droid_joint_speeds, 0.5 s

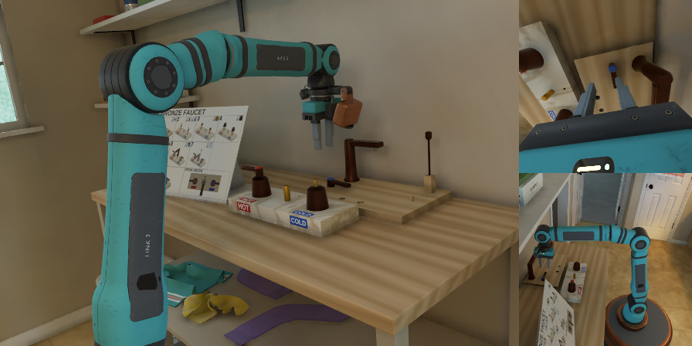R joints -12 8 87 3 84 97, 726 153 149, -1 5 -100, 100 9 -1, 36. Base. Camera -113 -763 382, 54 81 -23, 81 -58 -11

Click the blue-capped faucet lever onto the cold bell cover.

[0.01, 0.05, 0.15, 0.02, -0.20, -0.02, 0.67, 0.000, 0.000, 0.000]
